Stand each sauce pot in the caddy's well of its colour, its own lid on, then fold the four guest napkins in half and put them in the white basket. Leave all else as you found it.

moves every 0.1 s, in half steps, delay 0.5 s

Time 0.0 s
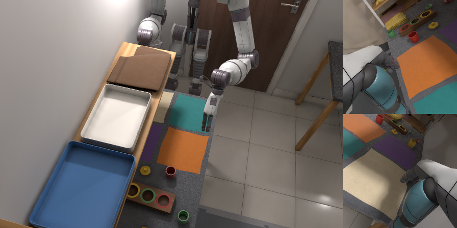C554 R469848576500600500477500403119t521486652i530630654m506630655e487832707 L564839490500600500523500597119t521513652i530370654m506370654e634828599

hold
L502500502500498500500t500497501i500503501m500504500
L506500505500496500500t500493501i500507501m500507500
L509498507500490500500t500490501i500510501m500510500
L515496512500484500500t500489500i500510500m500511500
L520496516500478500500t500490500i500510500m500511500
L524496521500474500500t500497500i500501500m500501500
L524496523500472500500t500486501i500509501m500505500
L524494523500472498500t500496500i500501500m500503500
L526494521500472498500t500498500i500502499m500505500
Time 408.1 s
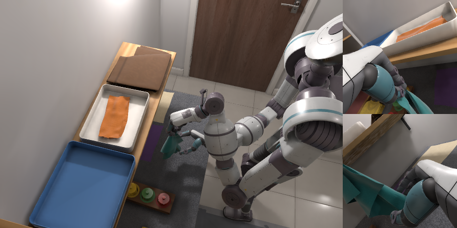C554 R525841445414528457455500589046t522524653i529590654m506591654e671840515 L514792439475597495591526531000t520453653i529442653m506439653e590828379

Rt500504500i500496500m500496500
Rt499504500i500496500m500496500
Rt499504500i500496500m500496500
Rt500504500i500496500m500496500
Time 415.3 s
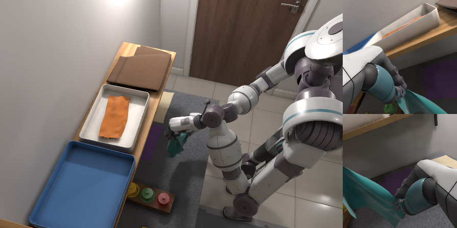C554 R533836463449566445423494564000t519548654i530564655m505563655e659827558 L515801438477597503597523507000t520453653i529442653m506439653e603832372

R491476525521486490500 L500514498500510498500
R491478523523488492500 L500516498500510498500
R492478519523488492500 L500516498500510498500
R493478513523490492500 L498514496502510498500
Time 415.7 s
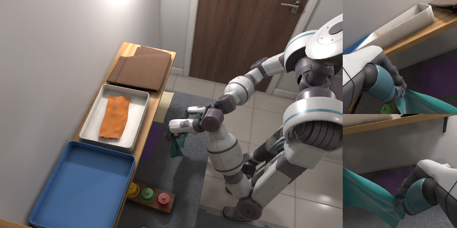C554 R533834470460577450416492554000t519548654i530564655m505563655e650818569 L515804438478597505598522500000t520453653i529442653m506439653e606832368

R489474513525492493500 L500514496502508498500
R489474511525492495500e445476504 L500516498500508498500
R489472509525490495500 L500514498500510498500
R487472511525490495500 L500514498500510496500
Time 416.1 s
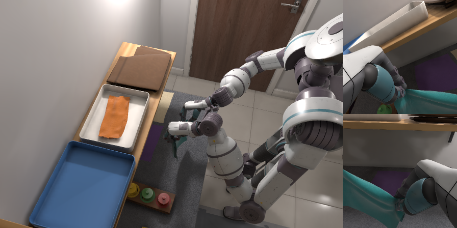C554 R532830476470587460411490544000t519548654i530564655m505563655e641812576 L515808437481598506598520493000t520453653i529442653m506439653e608832364

R485470508523490494500 L500512496500508498500
R485470506523490494500 L498512496500508498500
R487470505523492494500 L500510498500508498500
R488474503519494496500 L500508498500506498500
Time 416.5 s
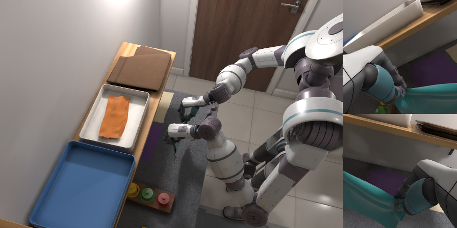C554 R530825479476594474408486536000t519548654i530564655m505563655e631807577 L515811437483598508597518486000t520453653i529442653m506439653e610831361

R490482501512494497500 L500506498
R494490501508496497500 L500504500500502500500
R498494502
hold
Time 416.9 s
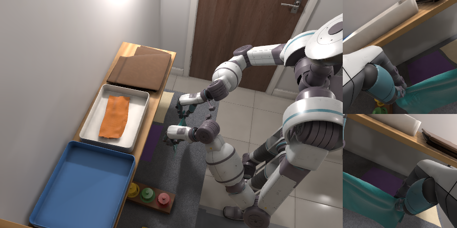C554 R528818481481598490405485527000t519548654i530564655m505563655e620802577 L515814436485598509597517480000t520453653i529442653m506439653e612830357

hold
hold
hold
hold
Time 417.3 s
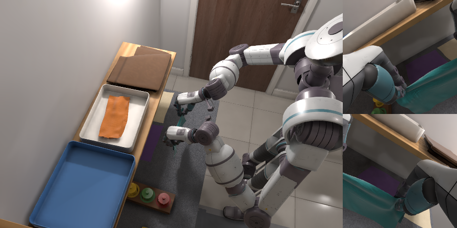C554 R526815482484599498404485522000t519548654i530564655m505563655e613799576 L515815436486599510596516478000t520453653i529442653m506439653e612830356

hold
hold
hold
R498494498 L498496498
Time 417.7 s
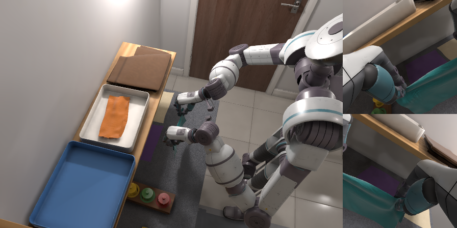C554 R526815482484599498404485522000t519548654i530564655m505563655e613799575 L515815436486599510596516478000t520453653i529442653m506439653e612830356

R494486495502500502500 L495488493
R489474491e479490494 L489474489500500502500
R485464486502500504500e469488489 L485464486502500504500
R482452484e464488484 L482452484502500504500
R482450482502500504500e460488480 L480450482502500504500
R478442482501500506500e458484479 L478442482501500506500
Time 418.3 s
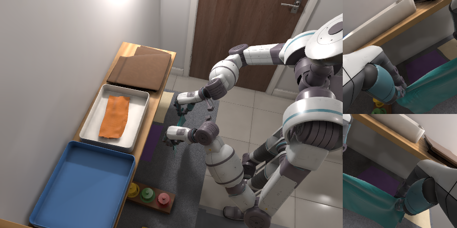C554 R526814482484599498404484522000t519548654i530564655m505563655e612799575 L515814436486599510596516478000t520453653i529442653m506439653e612830355

R480446482501500506500e458484479 L480444480502500504500
R480444482501500506500e458482479 L482444482502500504500
R482444484501500506500e460480480 L480444482501500506500
R482442484501500506500e460480480 L480444484501500506500
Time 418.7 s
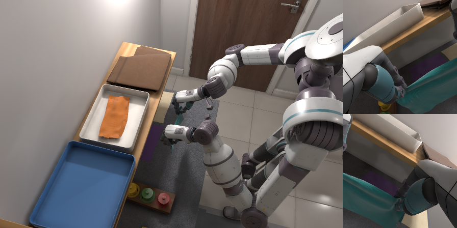C554 R522806479481598499404482522000t519548654i530564655m505563655e606797573 L512806433483598510596519478000t520453653i529442653m506439653e607828355

R484444484501500506500e462478480 L484444484501500506500
R484442484501500506500e462478480 L484442484501500508500
R486440484501500506500e462474480 L486440484501500508500
R488444485501500506500e464474482 L488444485501500506500
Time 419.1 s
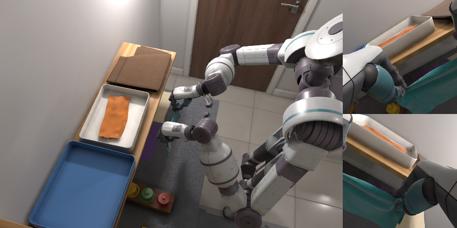C554 R518794475476597500405477522000t519548654i530564655m505563655e597793568 L507794429479597512595523478000t520453653i529442653m506439653e599825354

R488442485501500508500 L486442484501500506500
R485440486503500508500 L485442486501500506500
R483442486503498506500 L483442486501500508500
R479442488501500506500 L479442486501500508500
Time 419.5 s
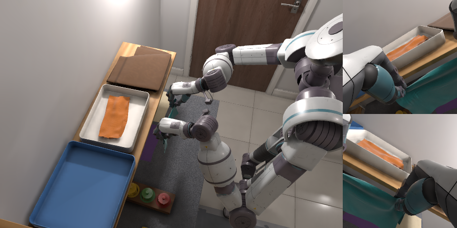C554 R514781472472596500406473522000t519548654i530564655m505563655e589789564 L503781426474596513593528478000t520453653i529442653m506439653e591820353

R477446487501500508500 L477446487501500506500
R473446489501500508500e469466487 L473446489501500506500
R469448491501500508500e471462489 L469448491503500508500
R467450490501500508500 L467450490503500508500
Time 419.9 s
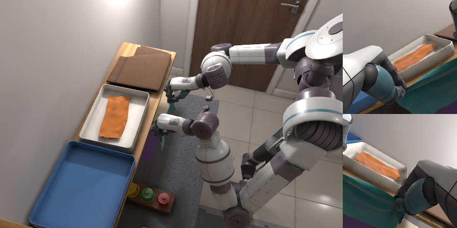C554 R511769468467594502408467521000t519548654i530564655m505563655e581783559 L500769423470594513592533478000t520453653i529442653m506439653e583816353

R465452492503500508500 L465452490501500508500
R460454494503500508500 L461454492501500508500
R456458495501500508500 L456458495501500508500
R450466501 L450468501501500506500
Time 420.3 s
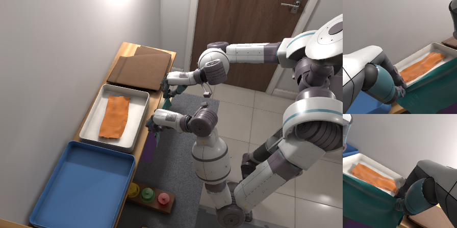C554 R505757466462592503410462521000t519548654i530564655m505563655e574777555 L494757420465593514590537479000t520453653i529442653m506439653e575810353

R445474504500498504500e488478499 L445474504
R443488510500498504500e493482505 L443486510
R440496514 L440496514
R440502516 L440500516
